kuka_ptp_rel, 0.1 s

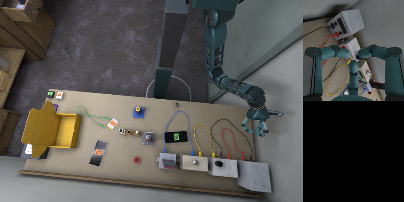R joints 56 23 110 18 -90 73, 384 -480 259, 15 -83 -53, -80 -42 43, 22, tips 0 -19 137, 17 10 136, -16 9 136. Torso joints 743. Base. Camera -178 -595 1072, -1 30 -95, 100 8 1

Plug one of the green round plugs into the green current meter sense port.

GRIP(22.2)
SET_base({forward -21.5, left 0.0, turn_left -0.09})
